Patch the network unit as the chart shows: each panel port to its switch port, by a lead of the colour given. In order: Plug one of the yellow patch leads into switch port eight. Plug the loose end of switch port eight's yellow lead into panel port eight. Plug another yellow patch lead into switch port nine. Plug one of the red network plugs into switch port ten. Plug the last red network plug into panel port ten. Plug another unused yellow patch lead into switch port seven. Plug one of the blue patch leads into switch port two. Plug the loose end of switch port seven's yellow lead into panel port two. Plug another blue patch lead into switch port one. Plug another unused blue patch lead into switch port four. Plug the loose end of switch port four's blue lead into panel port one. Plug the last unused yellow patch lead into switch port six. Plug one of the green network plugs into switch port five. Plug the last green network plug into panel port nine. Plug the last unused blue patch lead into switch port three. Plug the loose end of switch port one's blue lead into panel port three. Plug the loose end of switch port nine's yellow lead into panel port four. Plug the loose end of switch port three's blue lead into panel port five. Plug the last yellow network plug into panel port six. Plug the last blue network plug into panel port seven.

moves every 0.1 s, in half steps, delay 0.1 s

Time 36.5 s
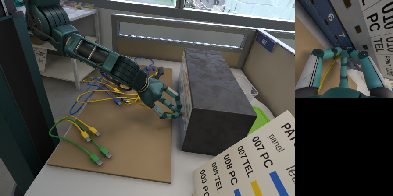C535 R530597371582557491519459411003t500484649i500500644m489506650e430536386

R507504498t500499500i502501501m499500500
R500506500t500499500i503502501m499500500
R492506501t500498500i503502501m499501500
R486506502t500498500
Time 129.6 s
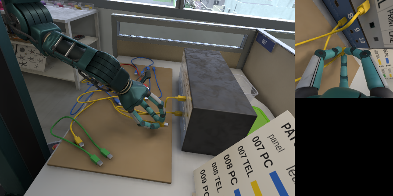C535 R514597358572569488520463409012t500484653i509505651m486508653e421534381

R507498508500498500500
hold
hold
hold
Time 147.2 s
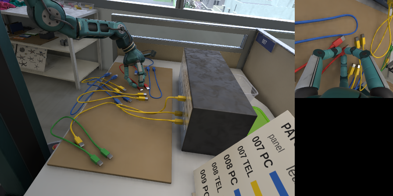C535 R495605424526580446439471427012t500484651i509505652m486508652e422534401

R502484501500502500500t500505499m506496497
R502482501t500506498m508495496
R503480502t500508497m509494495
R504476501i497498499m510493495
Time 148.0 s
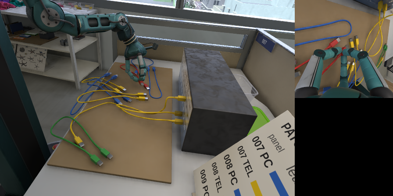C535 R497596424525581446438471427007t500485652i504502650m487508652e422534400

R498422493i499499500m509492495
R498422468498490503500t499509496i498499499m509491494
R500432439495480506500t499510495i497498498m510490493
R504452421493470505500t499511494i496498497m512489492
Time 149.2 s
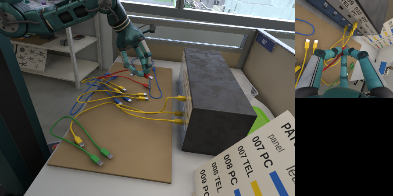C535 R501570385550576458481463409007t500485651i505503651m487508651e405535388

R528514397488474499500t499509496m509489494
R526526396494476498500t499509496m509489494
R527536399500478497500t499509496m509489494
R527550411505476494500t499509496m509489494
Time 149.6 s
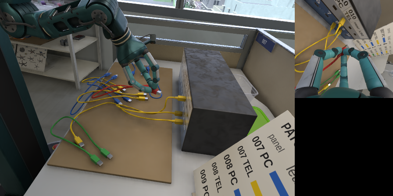C535 R507572364559572464497458410007t500485652i505503651m487508651e410535388

R529560431510472490500t499510495i498500499m510488493
R536570464510466490500t499511494i497499498m511487492
R542574492506466492500t499512493i495498497m513486490
R539566505504476495500t499512493i496498497m513486490
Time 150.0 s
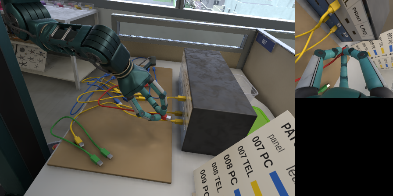C535 R514585350569570482514463408007t500486652i505503651m487508651e421534380

R530550504501488498500t499511495i498499499m511487492
R519532502t499511495i500501501m511487492
R509518502t499511495i500501501m511486492
Rt499509495i501502501m509488493
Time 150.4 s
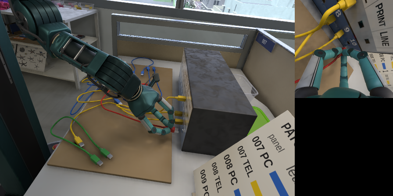C535 R521596351572569492524464410005t500486651i503502649m487508651e430531374

R500502500t499507496i502502501m507490495
Rt499508496i502502501m507490495
Rt500505498i498499498m505495497
Rm505495497
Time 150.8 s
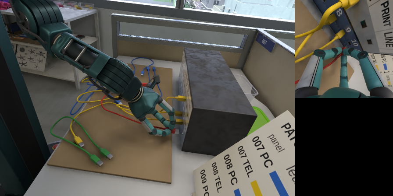C535 R521597351572569492524464410007t500485651i505503651m487508651e431531374

Rm505495497
Rm505494497
Rm505494497
Rm505494497
Rm505494497
Rm506494497
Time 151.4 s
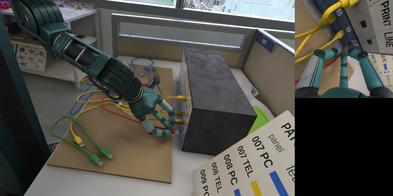C535 R521597351572569491524464410006t500485652i503502649m486508651e431531374

Rt500506497m506494496
Ri499499499m506494496
Rm507494496
Rm506494496
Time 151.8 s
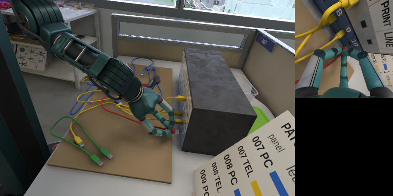C535 R521597351572569491524464410006t500485651i503501648m486508651e431531374

Rm506494496
Ri501501501m506493496
Rm506493496
Rm506493497
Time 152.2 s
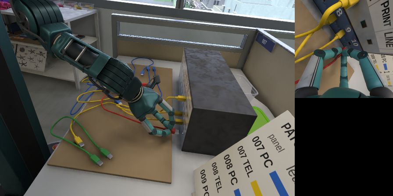C535 R521597351572569491524464410006t500485651i502501648m486508651e431531374

Ri499499500m506494497
Rm506494496
Rm507494496
Ri501500500m506493496
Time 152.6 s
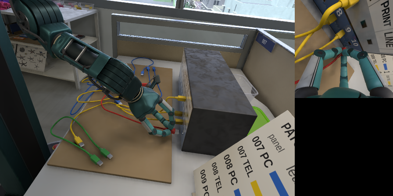C535 R521597351572569491524464410006t500485651i502501649m486508652e431531374

Rm506494496
Rm506493496
Ri499499499m507494496
Rm506494497
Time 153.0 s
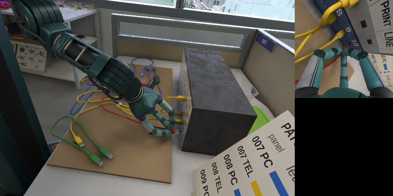C535 R521597351572569491524464410006t500485651i503502649m486508651e431531374

Rm506494496
Rm507494497
Rm507494497
Rm507494497
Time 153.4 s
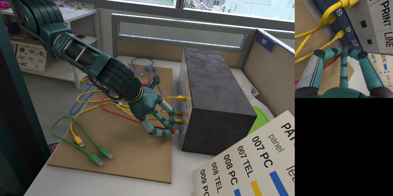C535 R521597351572569491524464410006t500485651i502501648m486508651e431531374

Rm507494496
Rm507494496
Rm507494496
Rm507494496
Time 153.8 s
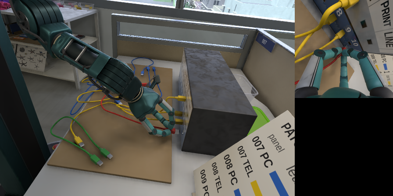C535 R521597351572569491524464410006t500485651i502501648m486508652e431531374

R504498501500498497500i501501501m506494496
R510498500498496493500m506494496
R513498500496494492500i499500500m507494496
R510498500m507494496
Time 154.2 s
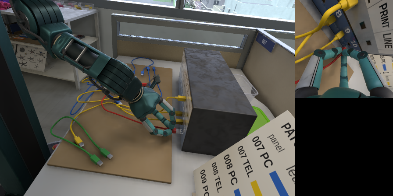C535 R522597351574567492524463410006t500485651i503502649m486508652e431531374

R510500500m507494496
R511500499i501500500m506494496
R512500497t499507497i499500500m507493496
R510500497t499506497i501500500m506494496
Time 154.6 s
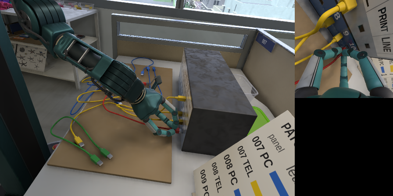C535 R524597351575566493525462411006t500485651i502501649m486508652e433530373

R508500499t499507497i498499499m508493496
R508500499t499509496i496498498m509492495
Rt499510495i494497496m511491493
Rt499511494i493496495m512490492
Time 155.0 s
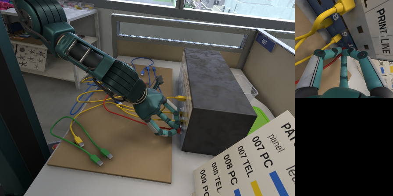C535 R525597351575566493525462411006t500485651i503501649m487508651e434530372

Rt499512494i491495494m514489492
Rt499513493i490495493m514489491
Rm514489491
Rt499513494i491495494m514489491
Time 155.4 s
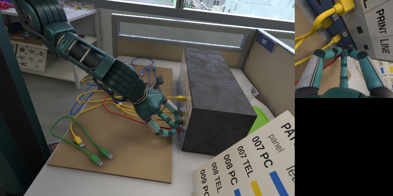C535 R525596351575566493525462411005t500486651i502501648m487508651e434530372

Rt499513494m514489491
Rt499513493m514489491
Rt499513493m514489491
Rt499513493i491496494m514489491
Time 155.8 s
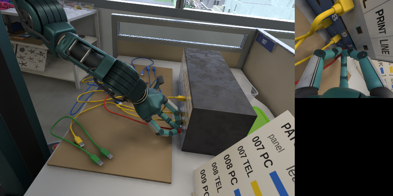C535 R526596351575565493525462411004t500486651i502501648m487508651e434530372

Rt499513493m514489491
Rt499512494i492496495m513490492
R500502500t500505498i496498498m506495497
Rt500499500i501500500m499500500
R494504501501502498500
R492506501501502496500t500499500i502501500m499501500
R489508501501502493500t500498499i503502500m499501499
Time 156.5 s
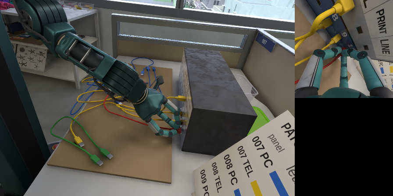C535 R525597351576565492524462411007t500484652i502501648m485509652e433530373

R489508501499502492500t500500499i501501500m500500499
R487510500499502492500t500499500i501501501m499500500
R490510500499502492500t500501500m501500500
R493508499i500500499m501499500
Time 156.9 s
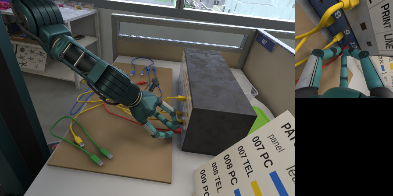C535 R523598351579561491521460411010t500483651i505503649m485509651e430531374

Ri498499498
hold
Rt500498501i505503503m498501501
Rt500502502i506503504m501499502
